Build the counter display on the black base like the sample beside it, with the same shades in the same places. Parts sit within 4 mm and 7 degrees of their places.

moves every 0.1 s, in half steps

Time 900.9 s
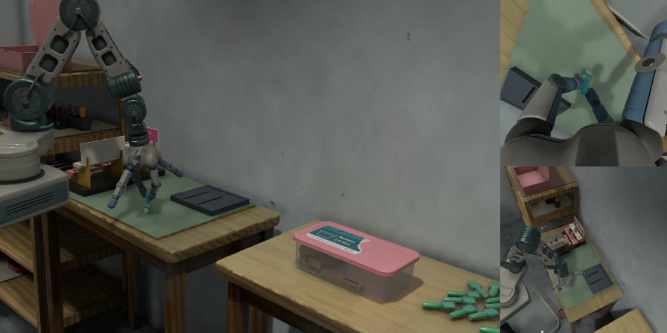C516 R434635649512598512427500569009t500488658i624500638m500516658r376500638e394506633

Rt500510494i493500506m500483490
R500492500i493500506r507500505
R500478500t500510495i493500505m500484491r507500505
R498458504500502500500i493500505r507500505
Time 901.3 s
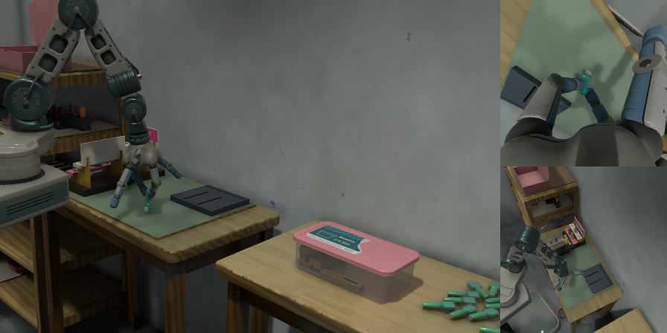C516 R434633649512598512427500569007t500488657i616500645m500515657r384500645e392505633

R493440508500506500500i493500505r507500505
R486428517499514502500i493500505r507500505
R477424526500522504500i493500505r507500504
R469426536500530504500i493500504r507500504
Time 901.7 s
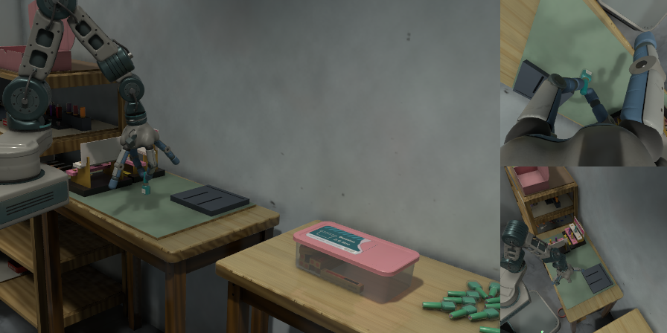C516 R431619652512599511435500576007t500488657i608500651m500515657r392500650e378500632

R462430545500538504500i495500503r508500504
R453434556499548506500r507500504
R447438564497554505500i496500502r506500503
R444440570498558504500
